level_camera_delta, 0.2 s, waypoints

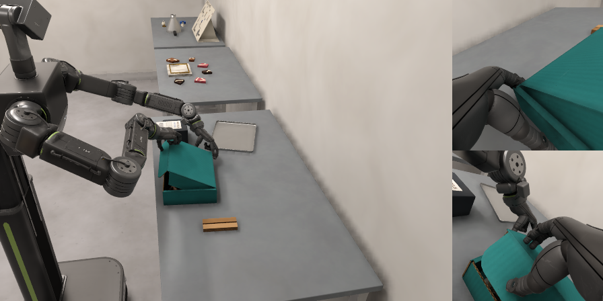R -205 804 1288, 11 96 25, 83 -23 51, 56, tips 13 5 105, 20 73 105, 6 73 105, -8 33 56, -18 33 50. L -71 897 1361, -13 87 -48, -97 0 26, 81, tips 13 10 103, 20 -89 104, 5 -89 105, -8 -34 56, -18 -32 50. Base. Camera 945, 1 54 84, 100 -3 0

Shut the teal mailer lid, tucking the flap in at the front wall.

R513515501501500483485t498504500i500500500m500499500r500500500l500500500 L497500500t500500500i500500500m500500500r500500500l500500500 B500500500
